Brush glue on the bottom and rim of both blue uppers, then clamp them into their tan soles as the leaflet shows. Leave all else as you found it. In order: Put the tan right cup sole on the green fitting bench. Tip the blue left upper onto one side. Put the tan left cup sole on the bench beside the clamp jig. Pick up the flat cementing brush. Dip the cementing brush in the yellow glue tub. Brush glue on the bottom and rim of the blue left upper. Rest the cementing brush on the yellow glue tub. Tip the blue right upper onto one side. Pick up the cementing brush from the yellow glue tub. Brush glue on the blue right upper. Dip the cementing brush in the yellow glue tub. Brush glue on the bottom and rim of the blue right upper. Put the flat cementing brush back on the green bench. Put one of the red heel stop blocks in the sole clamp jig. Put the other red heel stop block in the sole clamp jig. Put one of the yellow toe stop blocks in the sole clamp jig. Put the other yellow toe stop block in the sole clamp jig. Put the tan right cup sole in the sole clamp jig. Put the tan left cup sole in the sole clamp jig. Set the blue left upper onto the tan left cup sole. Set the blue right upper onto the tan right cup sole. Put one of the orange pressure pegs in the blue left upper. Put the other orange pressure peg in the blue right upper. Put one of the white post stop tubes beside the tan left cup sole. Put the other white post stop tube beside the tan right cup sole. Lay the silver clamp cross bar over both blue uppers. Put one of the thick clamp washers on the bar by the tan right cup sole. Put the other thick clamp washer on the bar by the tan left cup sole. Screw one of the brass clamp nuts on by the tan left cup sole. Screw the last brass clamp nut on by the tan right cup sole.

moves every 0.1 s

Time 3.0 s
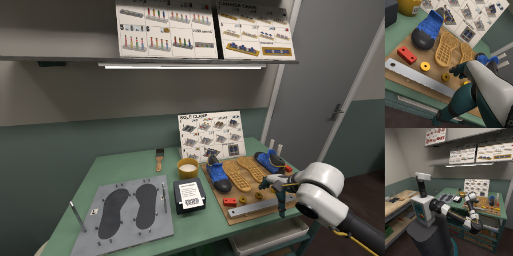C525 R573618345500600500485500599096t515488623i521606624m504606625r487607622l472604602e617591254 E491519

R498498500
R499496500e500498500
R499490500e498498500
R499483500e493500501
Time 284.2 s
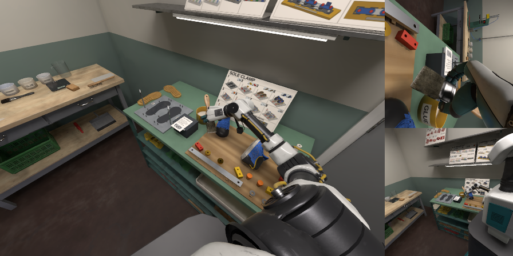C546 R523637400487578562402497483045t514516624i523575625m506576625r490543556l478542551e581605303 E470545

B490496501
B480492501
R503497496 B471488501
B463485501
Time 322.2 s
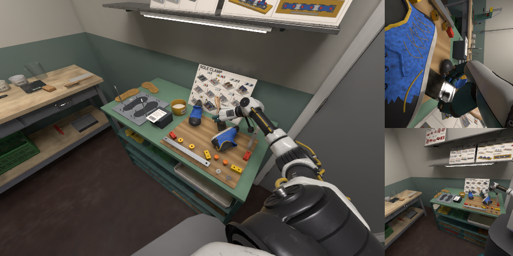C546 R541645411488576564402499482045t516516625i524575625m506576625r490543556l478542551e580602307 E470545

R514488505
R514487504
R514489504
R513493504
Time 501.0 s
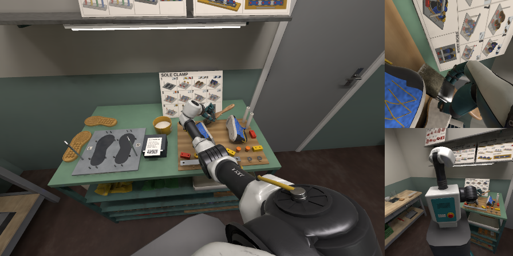C546 R530646418573568502498500600045t516516624i524576625m507576626r490543556l478541551e517610316 E470545

R514491489
R516491473
R517489460
R516487455
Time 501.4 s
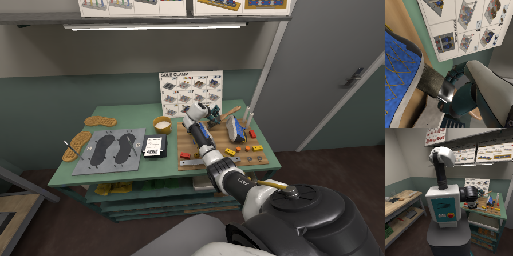C546 R536643407573569502498499600045t516516624i524576625m507576626r490543556l478541551e524619309 E470545

R509490459
R499493472
R491496483
R490497489
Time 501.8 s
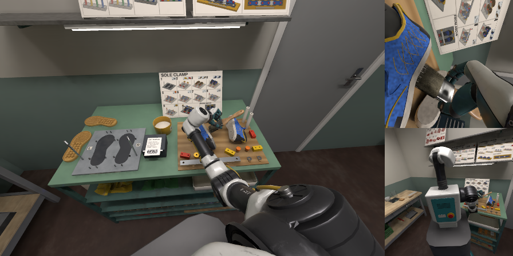C546 R536641397573569502498499600045t516516624i524576625m507576626r490543556l478541551e528626300 E470545

R494496489
R499495487
R502495486
R503495486
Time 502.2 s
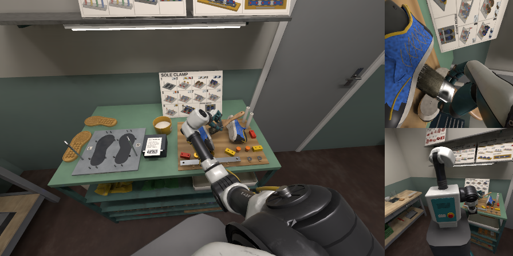C546 R536640392573569502498500600045t516516624i524576625m507576626r490543556l478541551e528628297 E470545

R505495489
R509496492
R511505504
R510516519
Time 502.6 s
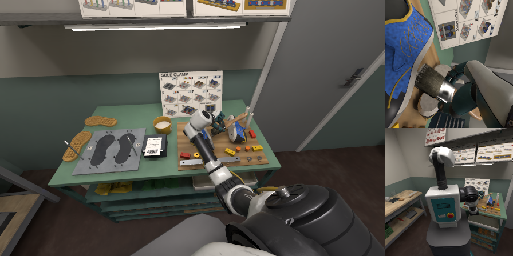C546 R540641392573568502498500600045t516516624i524576625m507576626r490543556l478541551e532629296 E470545

R504523526
R497522524
R491514514
R486505502
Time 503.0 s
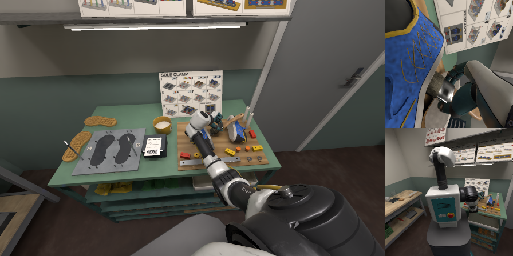C546 R538649400573568501498500600045t516516624i524576625m507576626r490543556l478541551e529625300 E470545

R489499492
R497499487
R503500487
R505500487
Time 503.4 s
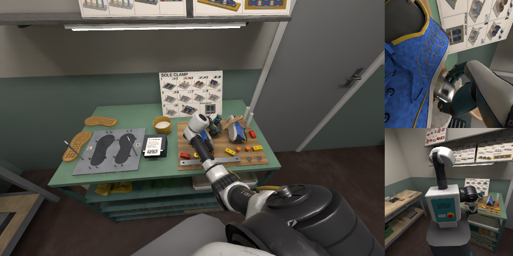C546 R537650396573569502498500600045t516516624i524576625m507576626r490543556l478541551e529627298 E470545

R505500487
R504500487
R504500487
R504500487
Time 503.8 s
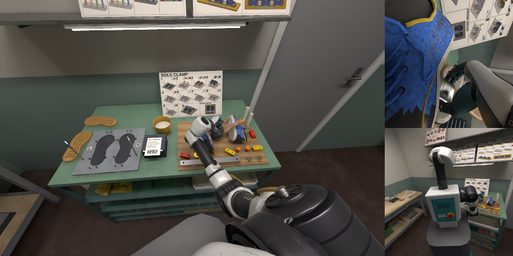C546 R539651391573569502498500600045t516516624i524576625m507576626r490543556l478541551e532630293 E470545

R504500487
R504500487
R504499487
R504498486
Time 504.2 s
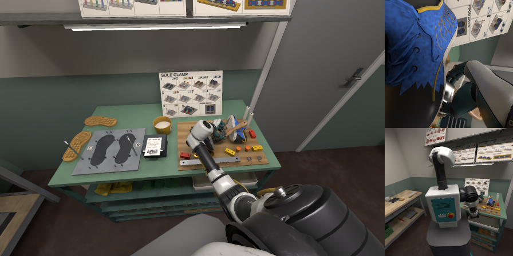C546 R541652386573569502498500600045t516516624i524576625m507576626r490543556l478541551e534632289 E470545

R504496488
R505496489
R510492495
R516487501
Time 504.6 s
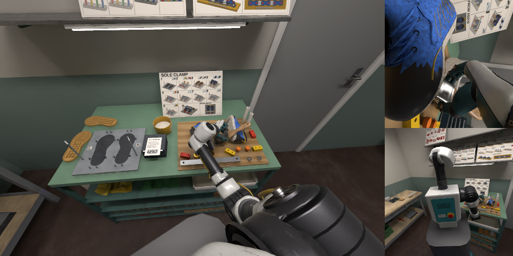C546 R545650383573569502498500600045t516516624i524576625m507576626r490543556l478541551e538633286 E470545

R514487504
R507493502
hold
hold
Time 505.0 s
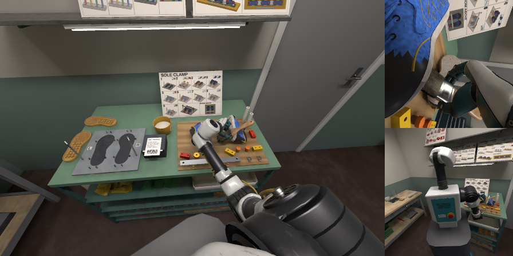C546 R547648384573569502498500600045t516516624i524576625m507576626r490543556l478541551e542632288 E470545

hold
hold
R500498499
R501498500
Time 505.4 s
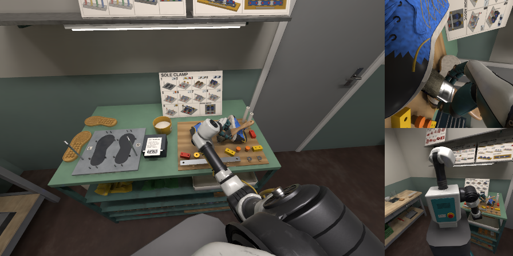C546 R548648384573569502498500600045t516516624i524576625m507576626r490543556l478541551e542632288 E470545

hold
hold
R498498500500501500500
R496497504500505500500
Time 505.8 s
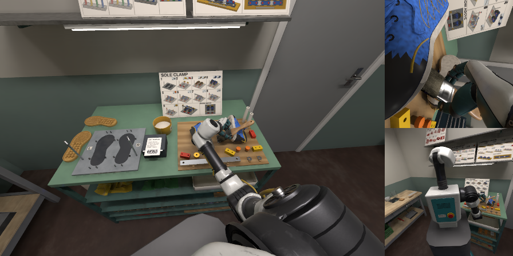C546 R547647385573569501499500600045t516516624i524576625m507576626r490543556l478541551e541632288 E470545

R494496508500509500500
R492496511500511499500
R493497510500510499500
R495497505500506500500
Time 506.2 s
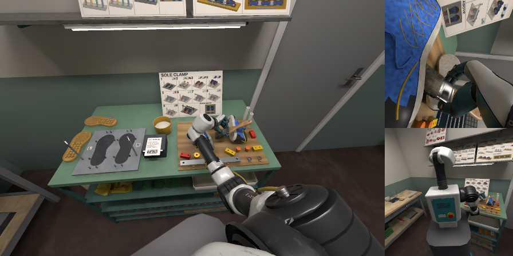C546 R545647388573568490513500599045t516516624i524576625m507576626r490543556l478541551e534628295 E470545

hold
hold
hold
hold
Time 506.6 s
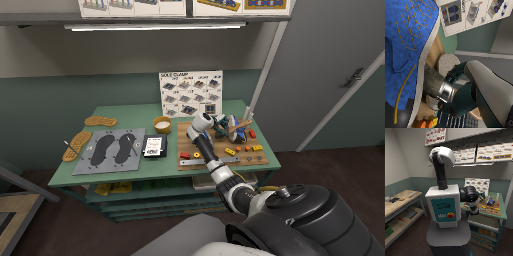C546 R545647389572568490514500599045t516516624i524576625m507576626r490543556l478541551e533628297 E470545

R493500498
R487501496
R485502493
R488501491500500499500
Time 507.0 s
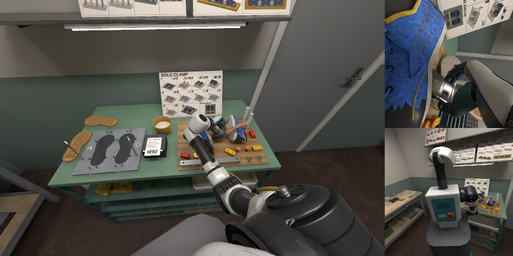C546 R540648387572568490514500599045t516516624i524576625m507576626r490543556l478541551e530628295 E470545

R495500489
R500499488
R503499486
R503498486t501531492i498485497
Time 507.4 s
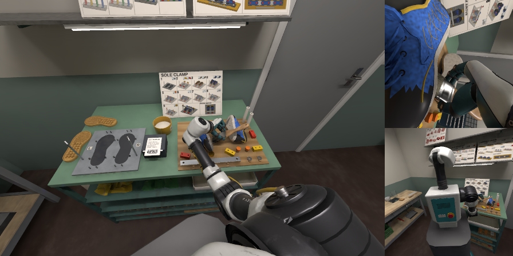C546 R540648382573568490514500599045t516516624i524576625m507576626r490543556l478541551e530630292 E470545

R501494488
R499491490
R497488493
R497488494
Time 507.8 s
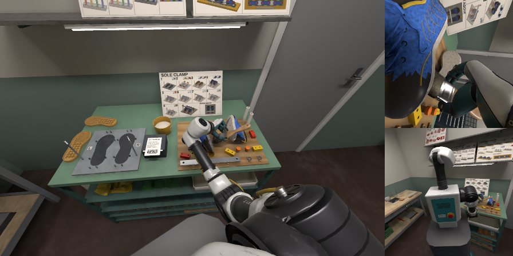C546 R540645379573568490514500599045t515516624i524576625m507576626r490543556l478541551e531632289 E470545

R496487495
R496488495
R496489494
R497490492
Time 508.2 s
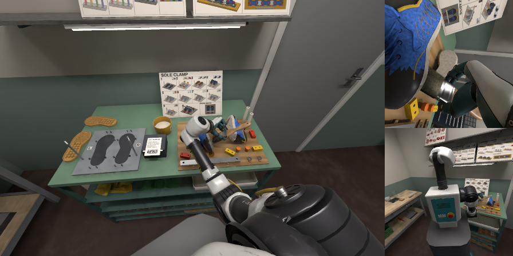C546 R539641377573568490514500599045t515516624i524576625m507576626r490543556l478541551e529632289 E470545

R499494490
R501497489
R504500490
R508502493
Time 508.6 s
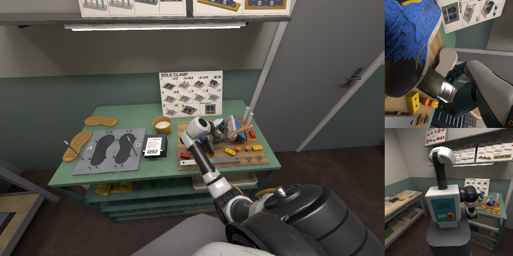C546 R540641373573568490514500599045t515516624i524576625m507576626r490543556l478541551e530633286 E470545

R514513498
R516523502
R508523501
R497514498
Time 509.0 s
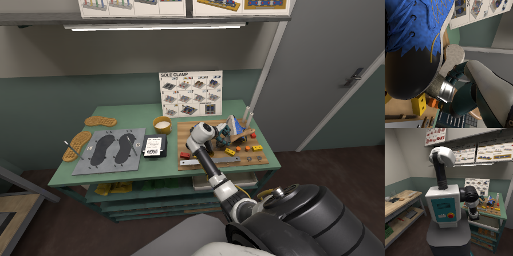C546 R544649374573568489514500599045t515516624i524576625m507576626r490543556l478541551e535634284 E470545

R488505496
R486500494
R490495492
R495492491
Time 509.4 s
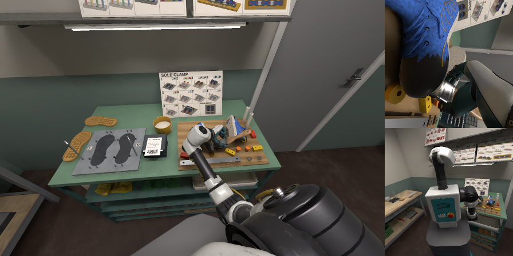C546 R541649371573568490514500599045t515516624i524576625m507576626r490543556l478541551e532634282 E470545

R497491492
R496490493
R495489494
R495488495
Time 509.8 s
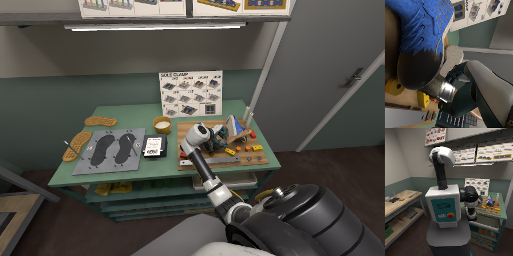C546 R539646369573568490514500599045t515516624i524576625m507576626r490543556l478541551e530635281 E470545

R495488497
R496488499
R496488501
R496487503
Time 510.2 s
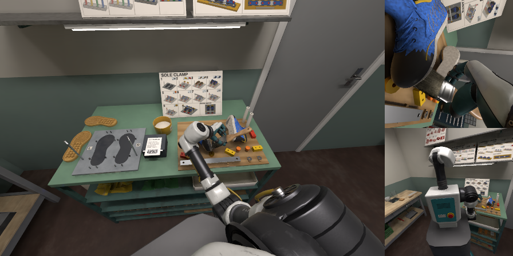C546 R538642369573568490514500599045t515516624i524576625m507576626r490543556l478541551e529634282 E470545

R496488504
R496489504
R496489505
R497490506
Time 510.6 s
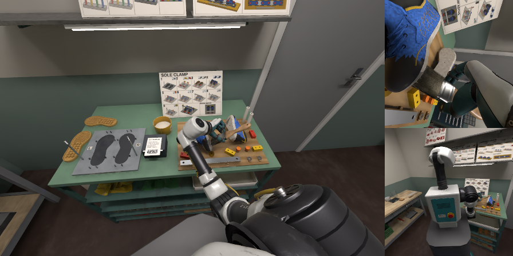C546 R536638371573568490514500599045t515516624i524576625m507576626r490543556l478541551e527633285 E470545

R498491507
R498492508
R498494509
R498495510
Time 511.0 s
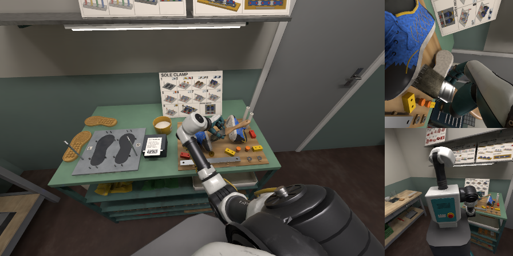C546 R536635375573568490514500599045t515516624i524576625m507576626r490543556l478541551e526631289 E470545

R500496511
R504499510
R512509504
R518521495t503531492
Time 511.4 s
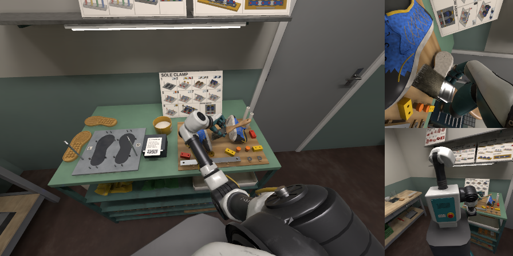C546 R539638378573568489514500599045t515516624i524576625m507576626r490543556l478541551e528630292 E470545

R519531488
R515535484
R502524486
R490510490
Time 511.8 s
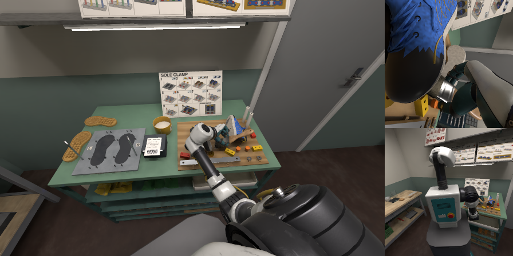C546 R543650374573568490514500599045t515516624i524576625m507576626r490543556l478541551e534634284 E470545

R485501493
R487498493
R492494492
R495492492
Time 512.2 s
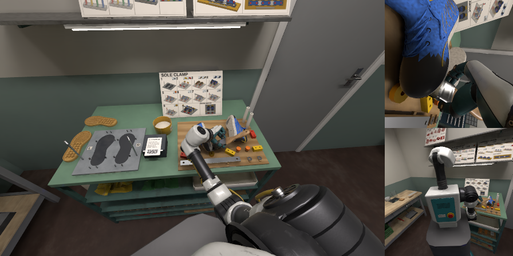C546 R539649371573568490514500599045t515516624i524576625m507576626r490543556l478541551e530634281 E470545

R496490492
R496489493
R495489494
R495489496
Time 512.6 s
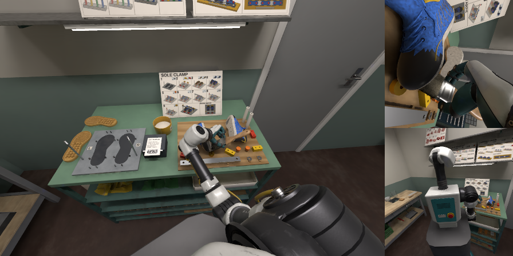C546 R537646368573568490514500599045t515516624i524576625m507576626r490543556l478541551e529635280 E470545

R495488498
R496487499
R496487501
R497488503
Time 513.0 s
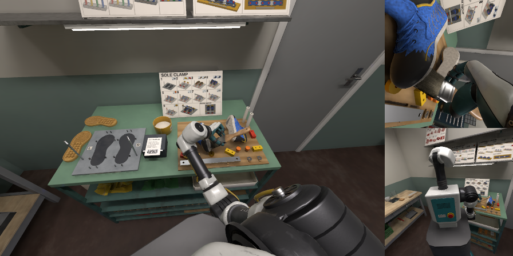C546 R536641369573568490514500599045t515516624i524576625m507576626r490543556l478541551e527634282 E470545

R497489504
R497489505
R496489505
R497490506
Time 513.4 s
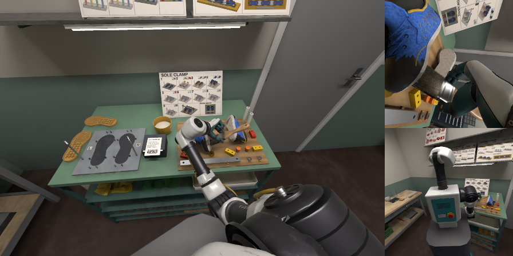C546 R535638371573568490514500599045t515516624i524576625m507576626r490543556l478541551e525633285 E470545

R498491507
R499492509
R499494510
R498495509
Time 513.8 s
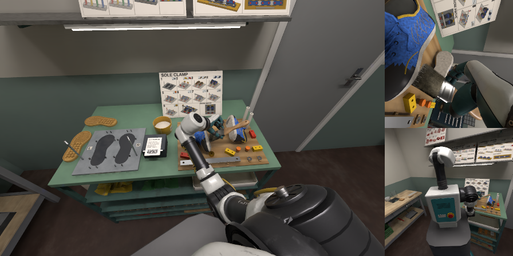C546 R534635375573568489514500599045t515516624i524576625m507576626r490543556l478541551e524631289 E470545

R499497505
hold
hold
hold
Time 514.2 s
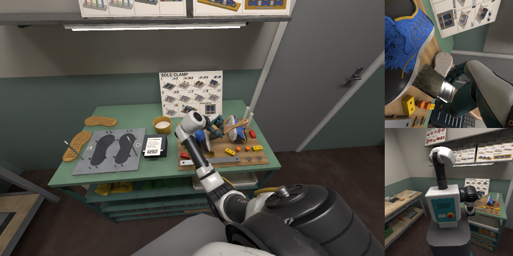C546 R534635376573568490514500599045t515516624i524576625m507576626r490543556l478541551e524630290 E470545

hold
R501497503
R504495508
R511490508
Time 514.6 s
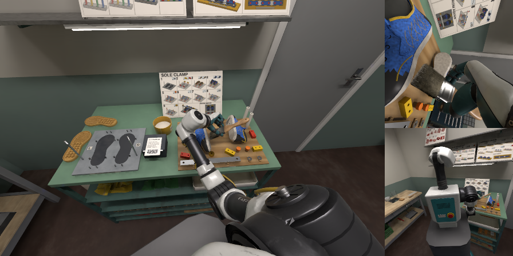C546 R536634379573568489514500599045t515516624i524576625m507576626r490543556l478541551e525630292 E470545

R517486505
R513488501
hold
hold
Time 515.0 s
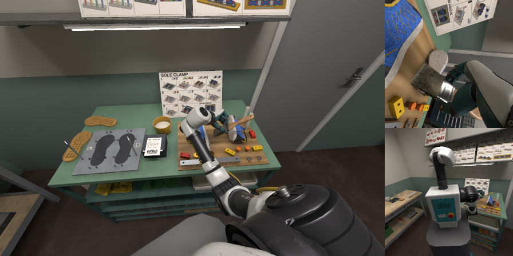C546 R540631379573568490514500599045t515516624i524576625m507576626r490543556l478541551e529629294 E470545

R498498499
hold
R504500501499499501500
R513502503496496504500
